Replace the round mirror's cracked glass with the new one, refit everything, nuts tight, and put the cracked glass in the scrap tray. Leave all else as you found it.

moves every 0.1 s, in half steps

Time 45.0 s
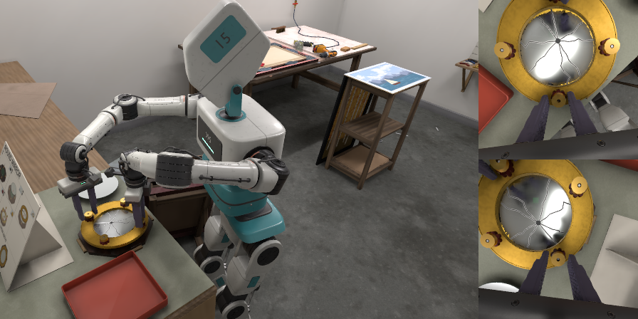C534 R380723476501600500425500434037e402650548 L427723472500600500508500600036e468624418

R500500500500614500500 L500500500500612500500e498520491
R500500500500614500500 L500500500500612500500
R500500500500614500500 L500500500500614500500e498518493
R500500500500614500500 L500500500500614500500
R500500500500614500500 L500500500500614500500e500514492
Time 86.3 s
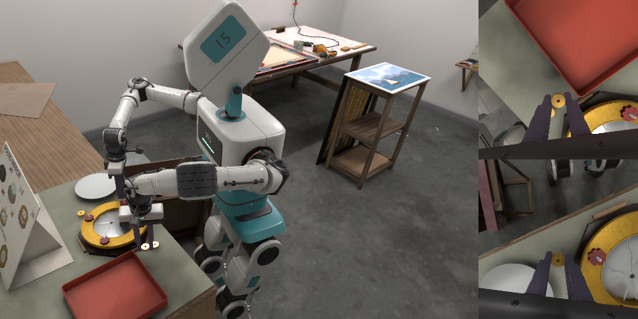C534 R399731514500600500505500400025e406649587 L438728445500600500401500484026e483619402

R498538501500562500500 L515550498499526498500e492546483
R500528500498540499500 L504538499500516500500e494548484
R500516500500520500500 L500522500e500536485
R500508500500508500513 L500510500499502502512e501522490
L500504500
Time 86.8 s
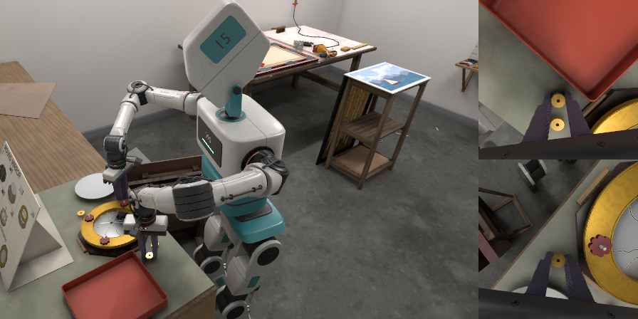C534 R399738514500600500470500405025e405652587 L440737445500600500400500498026e482629398

R500502500
hold
hold
hold
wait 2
R500488500 L500494500
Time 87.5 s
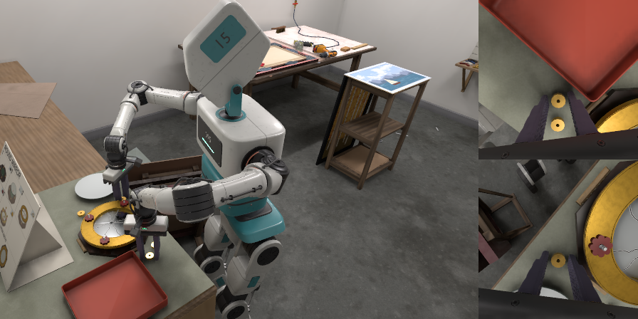C534 R399738514500600500470500405038e405652587 L440737445500600500400500498038e482629398

R500476500 L500486500
R498460499500504500500 L500474500
R496450501500514500500 L500464500
R487450501500534500500 L500460500
R480456499500556500497 L499460502501500498503
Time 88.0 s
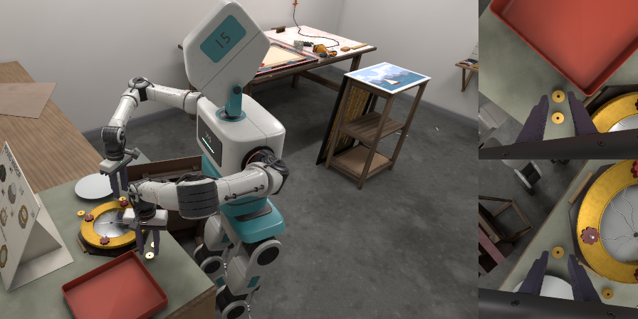C534 R397727514500600499458499409038e406648588 L440730445500600500400500498038e485626397

R473464499501574498500 L495460503501506498500
R469470498500586500500e499484496 L488462505500514500509
R469472500500590500500e501482498 L479464511500528500500
R467470500500590500497e499484496 L471470517500540500512e485490519
R467470500500590500500 L463474521500546500500e475494524
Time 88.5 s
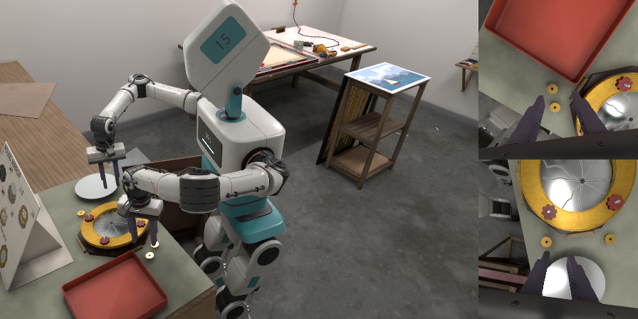C534 R389718514500600500406500467034e406644587 L436720447500600500402500518053e485622399

R467472500500590500500 L459476522500550500500
R467472500500590500500 L459484522500552500500
R468470498500590500500 L457492524500552500500
R469472498500588500500 L457500524500550500500
R471474501500580500500 L461504523500546500503
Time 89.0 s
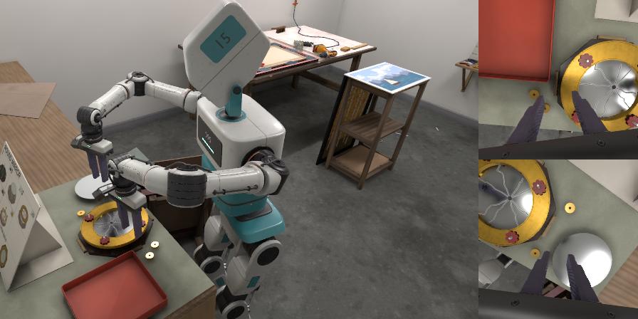C534 R380710514500600500414500550034e405641585 L424716454500600500422500562053e477626406

R477480500499560502500 L469504517499534502500
R486488498499538502500e500488494 L479502511499522502500
R494494498500518500500
L498500501500502500500
R500500500500500500500
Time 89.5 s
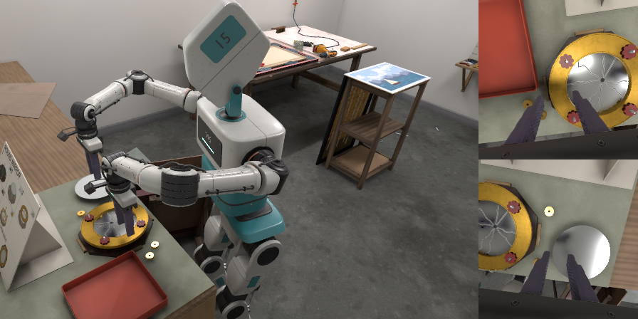C534 R377707513500600500435500576034e405639583 L419716457500600500435500576056e473628409

hold
hold
hold
L501510498
L500522500
L500534500e495510503
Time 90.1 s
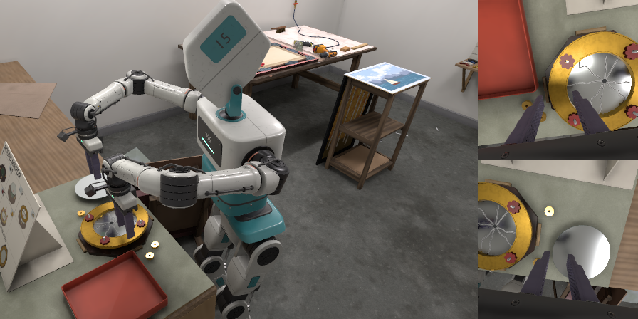C534 R377707513500600500434500576034e405639583 L419719456500600500435501576056e473629409

L498542499
L500540500
L500534500
L501524498
L500514500
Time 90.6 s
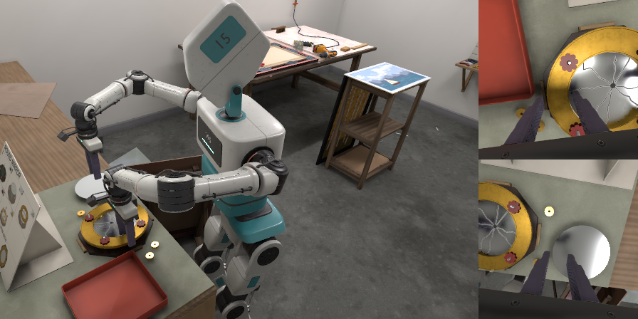C534 R377707513500600500434500576034e405639583 L419729456500600500435500576056e471634409

hold
L500502500
L500500500500500500460
L500500500500500500460
L500500500500500500460
hold
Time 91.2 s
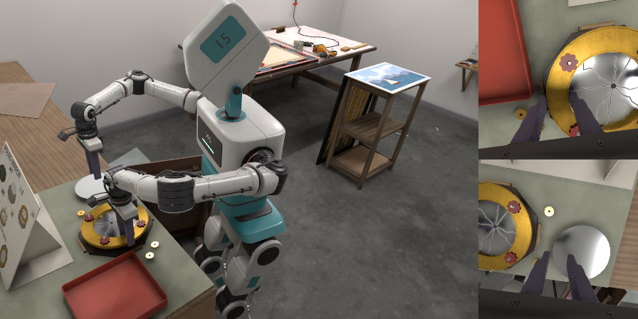C534 R377707513500600500434500576034e405639583 L419729456500600500435500576043e471634410

L500500500500500500460
L501500498500500500490
L501500498500500500490
L500500500500500500490
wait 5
R499502498498502501500 L500498500
R499504496495504503500 L500496500
R498506491487508501500 L500492500
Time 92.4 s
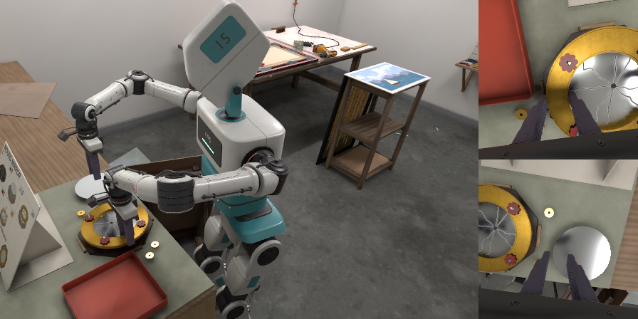C534 R377707513499600498436501576034e405640584 L419729456500600499435501576043e471634410

R499506487480512497500 L500490500
R500508484476516490500 L500486500
R501510480475520485500 L500480500
R499510479474522487500 L500474500
R497510481474522489500 L501470498
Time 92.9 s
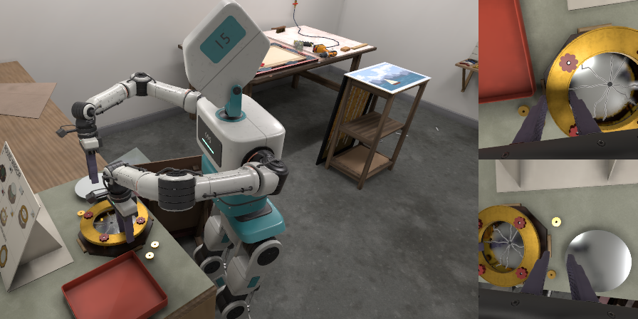C534 R376709509505598478448521583034e407644591 L419725456500600499435501576043e471632409

R497510481472522489500 L502468494
R494508482474522489500 L503468490e512478493
R494506482476524490500 L504470485
R494506482476524490500 L503472482
R494508482476524490500 L504474478
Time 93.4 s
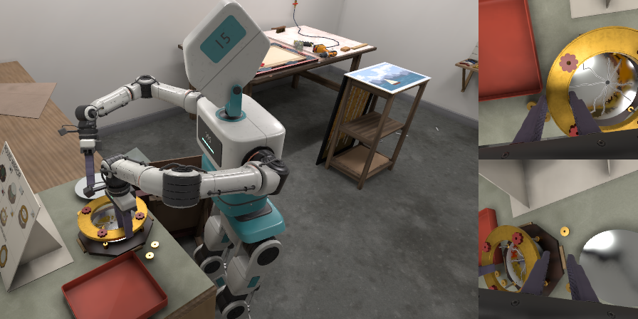C534 R375712503507589454470546584034e411650599 L420717454500600499435501576043e475627407

R492506483476526490500 L505476474
R491504481476526488500 L506476469
R489504480476524488500 L506478469501500502500
R489506480478526488500 L506478469
R489504479479526486500 L506478469
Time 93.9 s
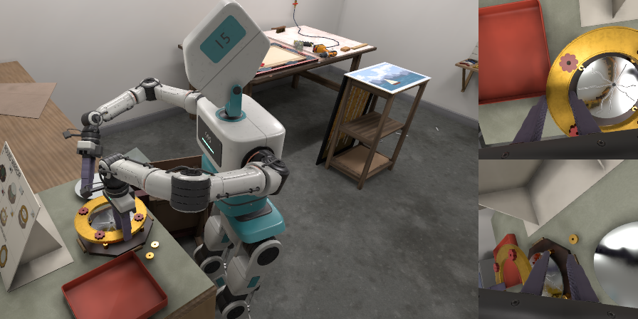C534 R372713498502574433499567574034e414655604 L421710445499600500435500576043e481625401

R488504476479526486500 L506478469
R485504478479526486500 L506480469e520488487
R486504476479526486500 L507480467
R486504476478526488500 L509478467
R485506478478526488500 L506478469
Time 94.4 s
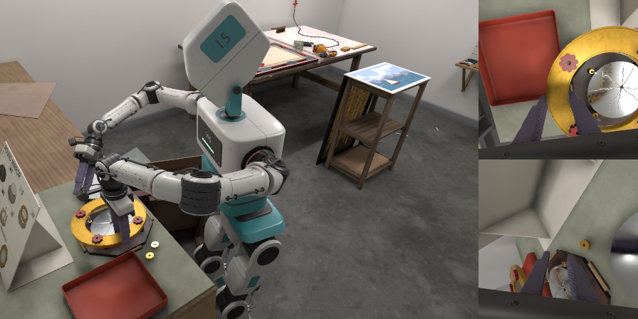C534 R369715492494561421523578558034e416659605 L423705437500600500435500576043e487623397

R485506479479526486500 L506478469
R486508482480526489500 L506478469
R488508482480526491497 L506478469
R488508489481524493497 L506480469
R489508493483522495500 L506478469
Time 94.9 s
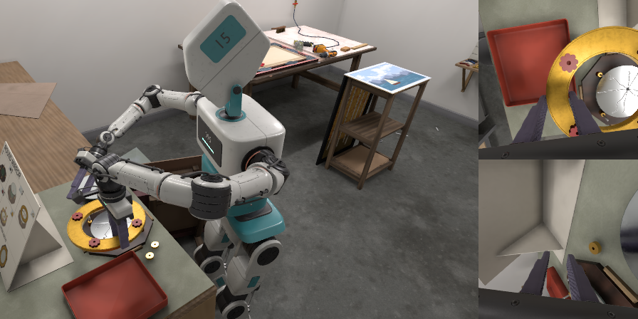C534 R365717486478545413545584531031e417664606 L425699427500600500435500576043e492622393

R492508500484522500500 L506478469
R497506503485520502500 L507478467
R500502508488518507500 L506478469e518490494
R505502514491516510500 L506478469
R511500521492514514500 L506478469
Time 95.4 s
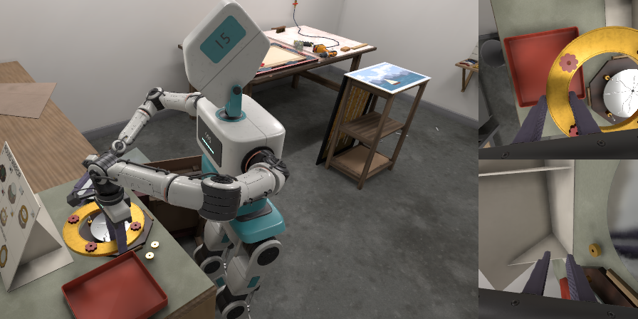C534 R364718488460532414546588512031e420668609 L427693418500600500435500576043e497620391

R519498524495512517500 L506480469
R526496526497510520500 L506478469
R534494530498508522500 L507478467
R543496532500506523500 L506478469
R548496531502504523500 L506478469
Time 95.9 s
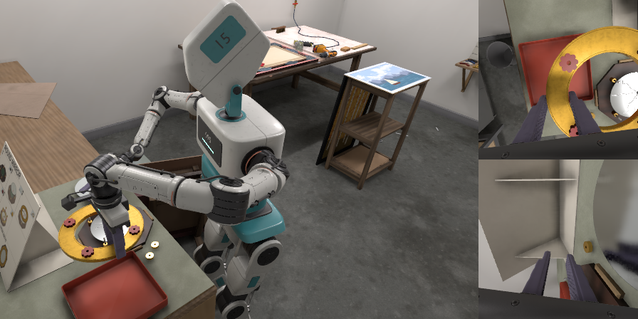C534 R372717496447521418529596506031e426668615 L429687409500600500435500576043e502620389

R553498526503500521500 L506478469
R556502523503498519500 L507480467
R557504521502496515500 L506480469
R559504518503494513500 L506478469e511492499
R560506514503492511500 L506478469e510488501
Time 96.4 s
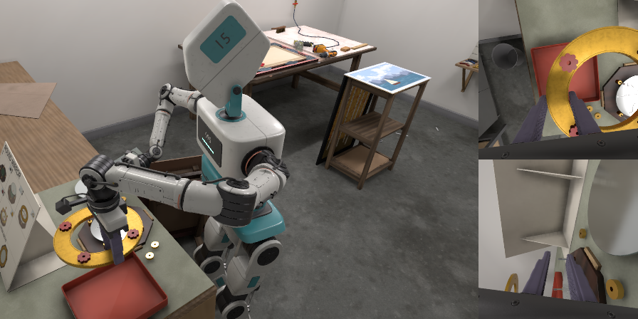C534 R387718502446514417512599509031e432667621 L431682400500600500435500576043e505619388

R561508510501492511500 L506478469e509494498
R563510506500492508500 L506478469
R563510504501492504500 L506478469
R564510502499490502500 L508478469
R563510498498490501500 L506478469
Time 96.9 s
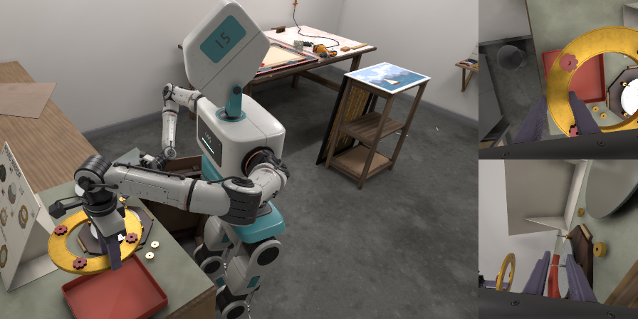C534 R405720504451512413504599511031e435667623 L433676391500600500435500576043e507619387

R559512495498490501500 L507478467
R550512492498492499500 L506480469
R536514491498494499500 L506480469
R521514489498494499500 L506478469
R507514487 L506480470
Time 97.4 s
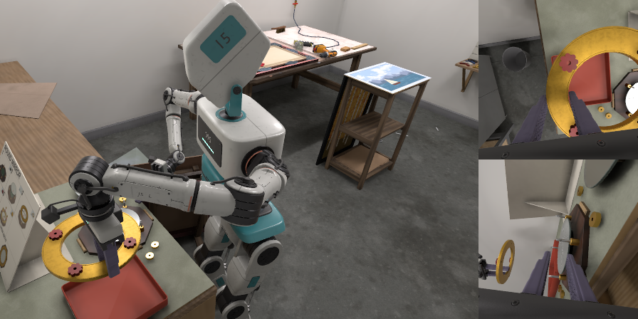C534 R416724502457510410504600509031e435671622 L435670382500600500435500576043e508618387

R498516485 L505482474
R493514486 L504484478
R494512490e489510487 L502488484
R495508495 L503492488
R497504495 L502494492
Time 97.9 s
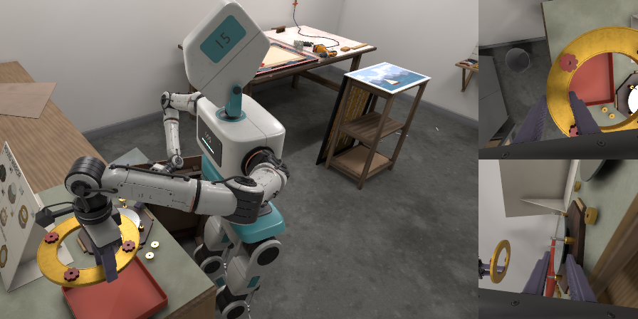C534 R415727499458510410504600509031e433675619 L436667377500600500435500576043e508618387

hold
R500502500
hold
hold
R498498493
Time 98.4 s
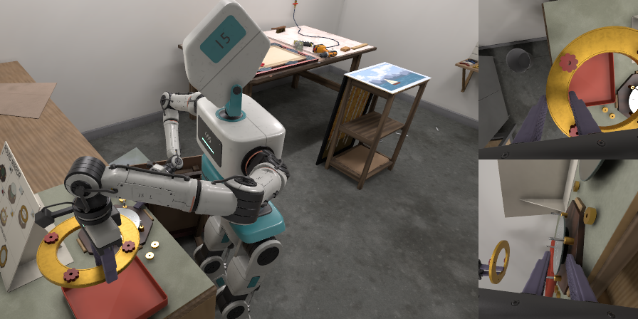C534 R415727499458510410504600509031e433675618 L436667376500600500435500576042e508618387

R495498486
R491498479
R488498476499502498500
R488498474
R490500477500500500500
